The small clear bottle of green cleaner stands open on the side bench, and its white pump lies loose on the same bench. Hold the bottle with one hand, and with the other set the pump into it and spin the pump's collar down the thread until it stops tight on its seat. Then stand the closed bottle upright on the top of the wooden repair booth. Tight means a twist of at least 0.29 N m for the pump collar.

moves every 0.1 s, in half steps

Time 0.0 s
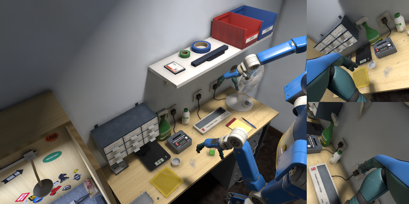C542 R599726527500600500411500546096t515488623i521606624m504606625e699649511 L551742415500600500589500454096t515512623i521394624m504394625e603759365

R502496497t500501500i500499500m500499500 L501498498t500499500i500501500m500501500
Rt500512501i500488501m500488500 L501506505509500496500t500489501i500512501m500512500e505504491
Rt500512501i500486501 L505520519525500489500t500488501i500514501e513508473
Rt500514501i500487500m500488500 L507538532542498480500t500486501i500513500m500512500e527514451
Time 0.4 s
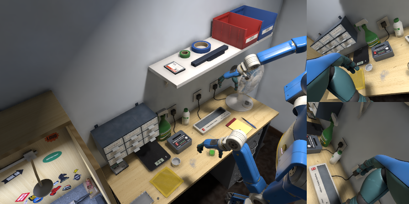C542 R599726527500600500411500546080t515499624i521593625m504595625e699649511 L552745419505599511589500454080t515501624i521407625m504405625e604760363

Rt500512500i500488500m500488500 L509550544552498475500t500495500i500501500m500501500e538514434
Rt500512500i500488500m500488500 L510558550558498472500t500490501i500506501m500504500e543512423
Rt500505500i500495500m500489500 L512562555564498470500t500496500i500504500m500505500e542510416
Rt500504500i500496500m500495500 L512564555564498470500i500503500m500505500e534506413
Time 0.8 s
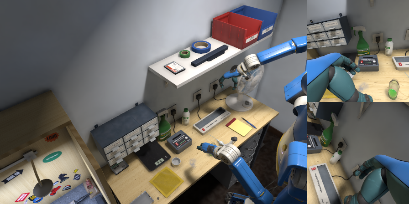C542 R599726527500600500411500546055t515511625i521581625m504581625e699649511 L554757431524584548589500455066t515493625i521413626m504411625e611763348

Rt500503500m500497500 L513564556563498472500i500499500m500501500e521498417
Rt500499500i500499500m500499500 L512558551557498473500t500487499i500507500m500505500e506494427
R499498497t500505500i500496500m500497500 L510552545552498475500t500499500i500500499m500501500e490492441
Rt500500499i500499500m500499500 L508544537544498480500t500491499i500506499m500505499e486494460
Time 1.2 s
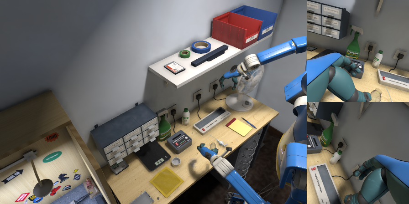C542 R599726527500600500411500546052t515512625i521579625m504579625e699649511 L557766441536558573590500456056t515486624i521417626m504414625e613762333

Rt500506499i500496499m500498499 L506536529534498485500t500506500i500497500m499500500
Rt500501500i500502500m500501500 L503520518521498492500m500499500
Rt500500501i500502500 L503508506
L503500499503500499500t500503500
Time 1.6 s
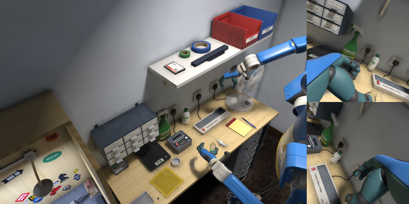C542 R599726527500600500411500546049t515515625i521579625m504579625e699649511 L558771446539542582590500457063t515492624i521414626m504413625e612762331

Rt500499500
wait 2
L501496498
R502494497 L501494498
R503494495 L502494497
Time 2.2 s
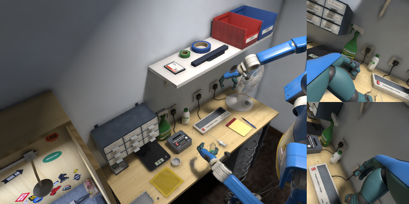C542 R599726527500600500411500546050t515514624i521579625m504579625e699649511 L558771446539542582590500457064t515492624i521414626m504413625e612762331

hold
R500496496
hold
hold
hold
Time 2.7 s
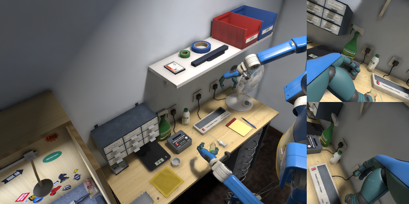C542 R599725527500600500411500546050t515514624i521579625m504579625e699649511 L558771446539542582590500457064t515492624i521414626m504413625e612762331

R500500496500498500500
R499510490501494498500
R497524482504486498500
R494538475506478494500
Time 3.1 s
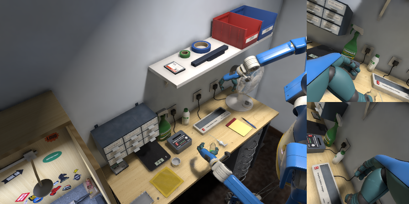C542 R598728525501600501409501542050t515514624i521579625m504579625e698650512 L558771446539542582590500457064t515492624i521414626m504413625e612762331

R491550467506472494500
R489562459506464494500
R488570449507458495500
R487578439511454497500e483582529
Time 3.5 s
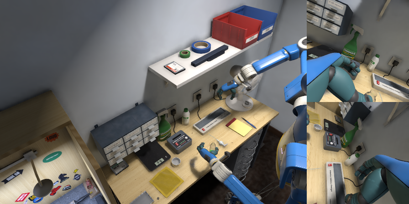C542 R596743517505600507401504515050t515514624i521579625m504579625e695661518 L558771446539542582590500457064t515492624i521414626m504413625e612762331

R488582430512450500500e485598526
R490584422511448504500e492608518
R489580415511448509500e495614509 Le500500500
R489578408513448514500e499624497
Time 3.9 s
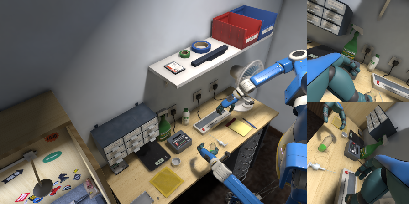C542 R593760501497599516402500479050t515514624i521579625m504579625e693682522 L558771446539542582590500457064t515492624i521414626m504413625e612762330

R488568405513450517500e505630484
R488558405515454522500e516634468
R490548411517460526500e526632452
R490538418521466528500e529626438
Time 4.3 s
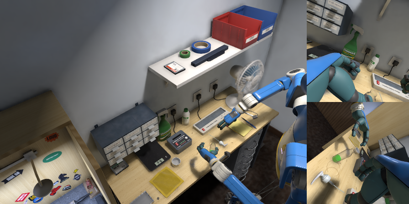C542 R589772483475594523415490449050t515514624i521579625m504579625e696709516 L558771446539542582590500457064t515492624i521414626m504413625e612762330

R490526427522474529500e533618424
R491516437523480528500e538610411
R493508449526488527500e539598402
R497502461528494523500e540584396
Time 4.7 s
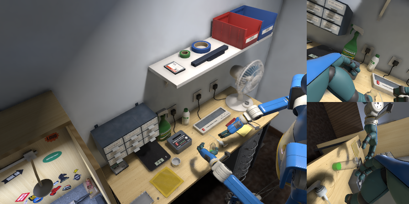C542 R586776472455583534424485436050t515514624i521579625m504579625e703732498 L558771446539542582590500457064t515492624i521414626m504413625e612762331

R501498475529498522500e538570390
R504496486529502517500e536558391
R507494495530506513500e529546394
R511494502527508509500e525534401
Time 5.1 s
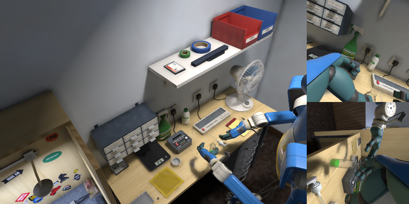C542 R587775470448569551424490435050t515514624i521579625m504579625e710744476 L558771446539542582590500457064t515492624i521414626m504413625e612762331

R512494507525510505500e521524408
R513494510521510503500e516518421
R515494511518508501500e513512434
R514496508514506499500e510508448
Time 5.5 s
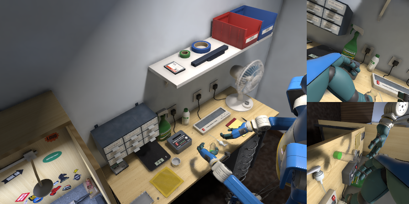C542 R590774473450560563421498439050t515514624i521579625m504579625e713748460 L558771446539542582590500457064t515492624i521414626m504413625e612762331

R509496505510506499500
R505498503
R503498499502502501500
R503498499502500501500
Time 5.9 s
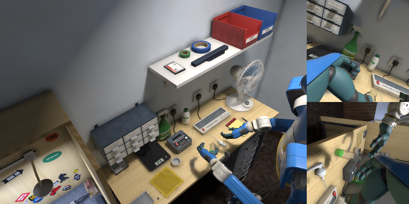C542 R590773474452558566419500441050t515514624i521579625m504579625e714749455 L558771446539542582590500457064t515492624i521414626m504413625e612762331

hold
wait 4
R500498500
hold
hold
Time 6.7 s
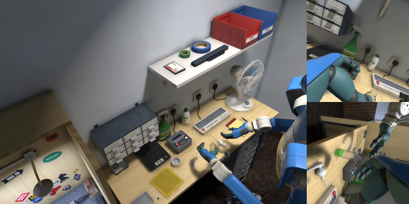C542 R590774474451557566419500441050t515514624i521579625m504579625e714748455 L558771446539542582590500457064t515492624i521414626m504413625e612762331

R501502498t500501500i500499500m500499500 L501500498t500499500i500501500m500501500
R498518499t500504500i500498500 L503510499503500499500
R494536499t501513498i500492499m500496499 L506522501506500497500
R488554497t500505500i500497500m500498500 L508534502507500495500
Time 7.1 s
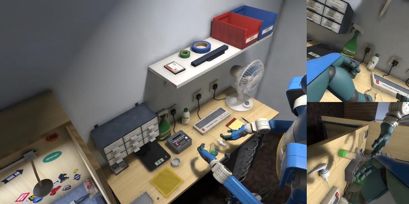C542 R589779474451557566419500441038t516522624i521574625m504577625e713749455 L559774446539539583590500457062t515492624i521415626m504414625e612762330

R486566496t501513498i500491499m500494499 L508540502510500494500
R487570499t499496501i500502501m500499501 L508542502509500496500
R490570501 L508540502509500496500
R492560502m500501500 L508532502508500498500
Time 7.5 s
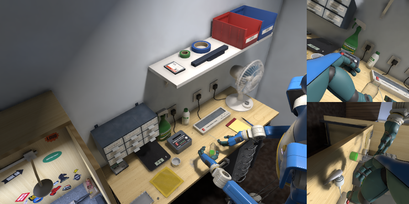C542 R587792474451557566419500441038t515522624i521574626m504575626e710751452 L560781447541533585590500457062t515492624i521415626m504414625e609761327

R496548502i500501500 L506526501506500497500
R496536502 L505520499504500498500
R499526502 L504516500504500498500
R500512500
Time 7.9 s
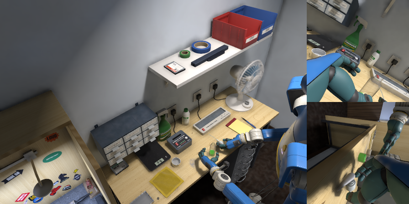C542 R586801475451557566419500441041t515519625i521575626m504575625e708753452 L561787448541529586590500457062t515492624i521415626m504414625e606760326

hold
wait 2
R501500498
R500504500
R500506500
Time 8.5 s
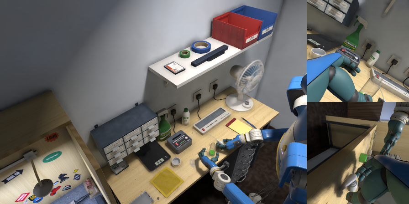C542 R586802475451557566419500441041t515519625i521575626m504575625e707753452 L561787448541529586590500457062t515492624i521415626m504414625e605760326

R503506499 L503498499
R503506499
R503508499
R500508500
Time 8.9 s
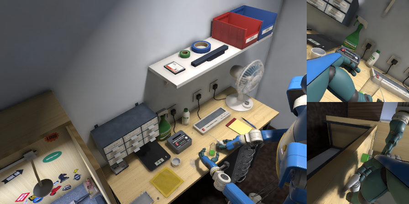C542 R586803475451557566419500441041t515519625i521575626m504575625e707753451 L561787448541529586590500457062t515492624i521415626m504414625e605760326

R501498498
R502496501i501501500
Ri501501500
hold
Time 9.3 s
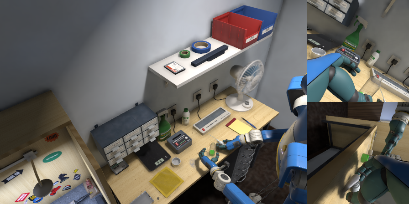C542 R586803475451557566420500441041t515519625i521575625m504575625e707753451 L561787448541529586590500457062t515492624i521415626m504414625e606760326

hold
hold
R500496500t500505500i500496500m500496500
R498494499i500495500
Rt500505500i500495500m500496500
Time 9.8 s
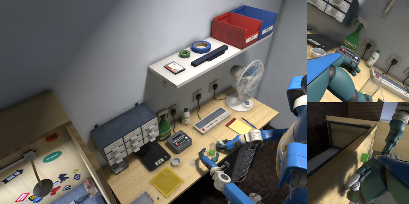C542 R586803475451557566419500441034t515522625i521572625m504572625e707753452 L561787448541529586590500457062t515492624i521415626m504414625e605760326

Rt500505500i500495500m500496500
Rt500504500i500495500m500496500
Rt500505500i500495500m500496500
Rt500505500i500495500m500496500
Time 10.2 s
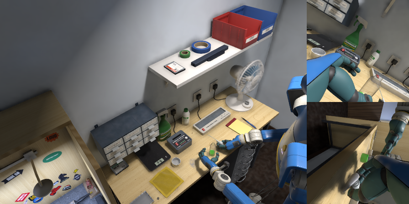C542 R586803475451557566419500441025t515527625i521567626m504567625e707753452 L561787448541529586590500457062t515492624i521415626m504414625e605760326

Rt500499500i500500499m500496500
Rt501502499i500498499m500501500
Rt501511497i500493498m500499499
Rt502520494i499488497m500496498
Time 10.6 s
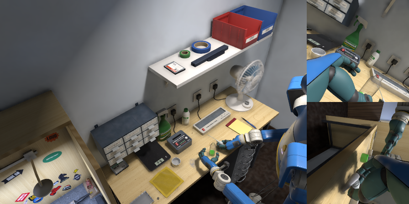C542 R586803475451557566419500441024t515527624i521566625m504566625e707753452 L561787448541529586590500457062t515492624i521415626m504414625e605760326

Rt502521494i499487497m500494498
Ri499486496
hold
Rt502520494i500485495
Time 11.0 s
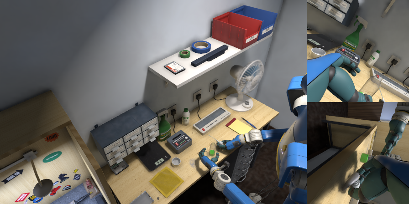C542 R586803475451557566419500441021t515529624i521566626m504565625e707753452 L561787448541529586590500457062t515492624i521415626m504414625e605760326

Rm500494498
Rt502521493
R500482500495502497500i499485495
R500456500487504495500t502522493
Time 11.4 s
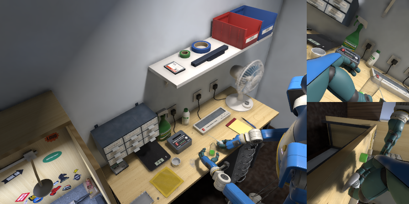C542 R586801475453560565419500441021t515529624i522565625m504565625e707753452 L561787448541529586590500457062t515492624i521415626m504414625e605760326

R497426501477506491500
R494402499467510490500
R487390495455514485500 L505500507504500498500
R483386490448516481500e439520536 L509506519508500493500
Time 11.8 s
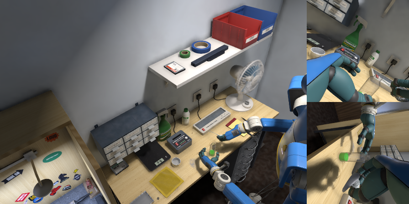C542 R584782474463578550414492449021t514529624i522565625m504565625e704753461 L562787449542527587590499457062t515492624i521415626m504414625e605760326

R479390488445516479500e416528529 L516512532514498487500
R479398488443518478500e401528528 L521516540516498484500
R479404485442518480500e389522528 L523516544518498485500
R479408485442518480500e382516524 L524514546518500485500
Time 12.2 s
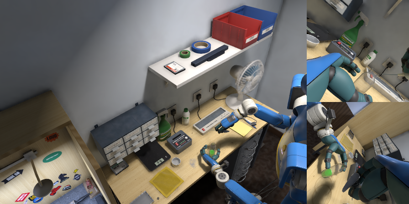C542 R580762470479596517408487464021t514529624i522565625m504565625e685758467 L566790457543512590590495458062t515492624i521415626m504414625e612763337

R477416484443518478500 L526512547516500488500
R473430482443518478500 L525508545511500490500
R469444477443518478500 L522506541507498492500e511500541
R467458474442518480500e427492510 L518502533e497500526
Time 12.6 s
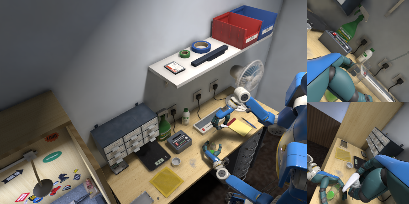C542 R575749465494597479402490482021t514529624i522565625m504565625e662759469 L570792466543503590590492458062t515492624i521415626m504414625e618763349

R468472472448516481500e450492510 L514500527e491498516
R471484474455514483500e470490512 L513498521e489498510
R475492476461512487500e482496508 L509498512e492500507
R479498481471510490500e492496507
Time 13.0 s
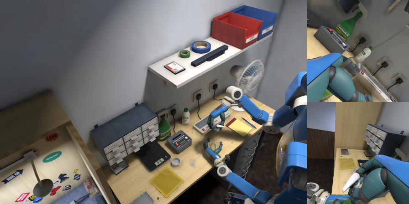C542 R569746460500588452400496492021t514529624i522565625m504565625e655757472 L572792470543503590590492458062t515492624i521415626m504414625e616763352

R486500485481508493500e497498505
hold
hold
hold
Rt504521493i498484495
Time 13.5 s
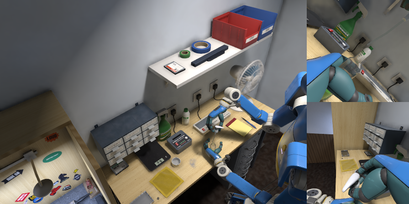C542 R567746458501583445400499496021t514529624i522565625m504565625e654757472 L572792470543503590590492458062t515492624i521415626m504414625e616763352

Li500508500m500507500
Li501511501m499510502
Li502516499m499514498
Li501517497m500516495
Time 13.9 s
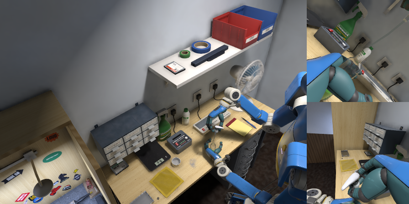C542 R567746458501583445400498496021t516529624i520566625m504565625e654757472 L572792470543503590590492458051t515492624i522426626m503424626e616763352

Li500517496m501516495
Li499516495m501515494
Li499515494m501514493
Rt501522493i500484495 Li498515493m501514492
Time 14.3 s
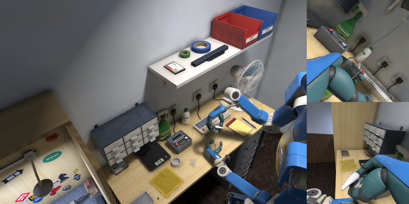C542 R567746458501583445400498496021t516529624i520566625m504565625e654757472 L572792470543503590590492458030t515491624i522448620m505445617e616763352

Li498514492m500513491
Li498513491m500512490
Li499510492m500511489
Li499506493m500510489
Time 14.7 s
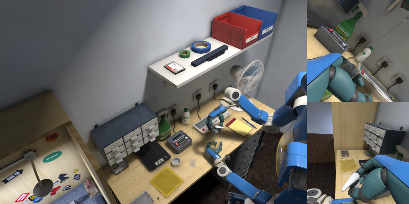C542 R567746458501583445400498496021t515529624i521566625m504565625e654757472 L572792470543503590590492458015t515491624i520464610m505459607e616763352

Li500503495m500509488
Li500502495m500508488
Li500501496m501503492
Li500502495m501503491
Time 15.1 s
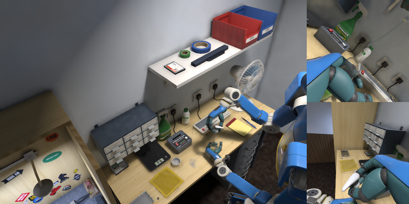C542 R567746458501583445400498496021t515529624i521566625m504565625e654757472 L572792470543503590590492458006t515491625i519469602m505471590e616763352

Li500501495m500501492
Li500501495m500501493
Li499501495m500499494
Li499501495m500498495
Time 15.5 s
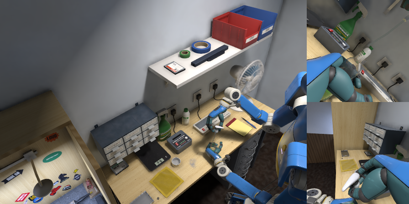C542 R567746458501583445400498496021t515529624i521566625m504565625e654757472 L572792470543503590590492458005t515491624i519470595m506472581e616763352

Li500500495m500498495
Li500500495m500498495
Li501500495m500498495
Li501500495m500498495
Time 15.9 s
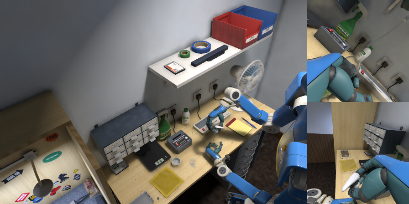C542 R567746458501583445400498496021t515529624i521566625m504565625e654757472 L572792470543503590590492458006t515491624i519471589m506470575e616763352

Li500500495m499497496
Li500499495m499497496
Li499499495
Lt500501500i500498496m500497496
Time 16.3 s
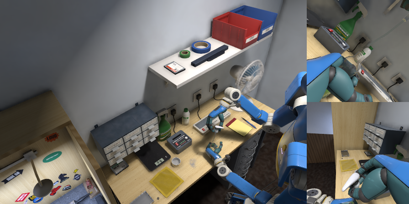C542 R567746458501583445400498496021t515529624i521566625m504565625e654757472 L572792470543503590590492458007t515491624i519470582m505468574e616763352

Lt502485500i500499495m501498495
Lt502476500i500499495
Lt502477500i500499495
Lt502479498i500499495
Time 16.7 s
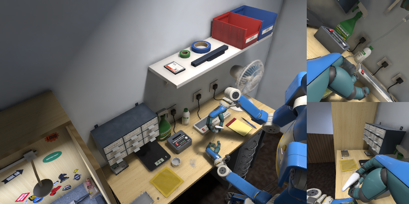C542 R567746458501583445400498496021t515529624i521566625m504565625e654757472 L572792470543503590590492458000t517471625i519468577m506469574e616763352

Lt500478495i500499495
Lt499480495i500499495
Lt500492498i500500494
Lt501497500
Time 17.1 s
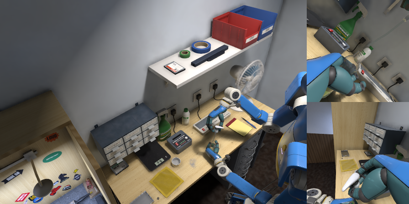C542 R567746458501583445400498496021t515529624i521566625m504565625e654757472 L572792470543503590590492458000t517460623i519465576m505467574e616763352

hold
Lt499497500
Lt497491497
Lt497488496
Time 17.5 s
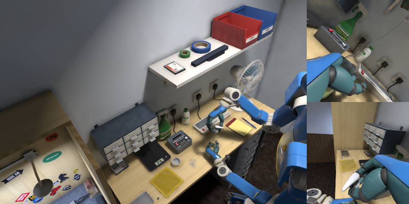C542 R567746458501583445400498496021t515529624i521566625m504565625e654757472 L572792470543503590590492458000t516462624i519465576m505467574e616763352

Lt497488496
R499500497499500497500
R499506495500500488500
R500514493501500487500
